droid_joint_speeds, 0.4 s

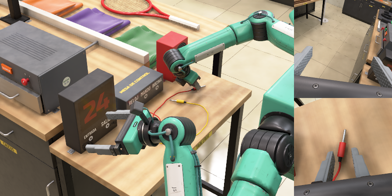R joints 84 28 -100 86 -107 109 158, 615 -235 885, -10 -56 -82, -99 17 0, 32. L joints -19 66 70 143 59 -85 -137, 407 514 1260, 92 27 -29, 31 -95 9, 110. Torso joints 625. Base. Camera -249 1131 2040, 51 -62 -60, -78 -62 -2

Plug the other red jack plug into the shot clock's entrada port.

[0.10, -0.06, -0.16, -0.22, 0.33, -0.06, 0.31, 0.71, -0.01, -0.02, -0.01, 0.01, -0.02, 0.01, -0.01, 0.00, 0.008, 0.000, 0.000, 0.000]
